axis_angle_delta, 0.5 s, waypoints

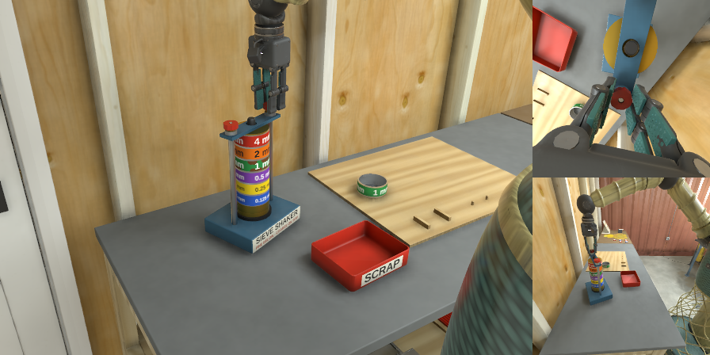R 909 -86 306, 0 -1 -100, 94 33 0, 27. Camera -89 432 718, 78 -40 -48, -46 -89 0

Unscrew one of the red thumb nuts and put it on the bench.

position: 0.0 0.0 0.0; rotation: 0.00 0.01 1.00 63.0; gripper: 2.1
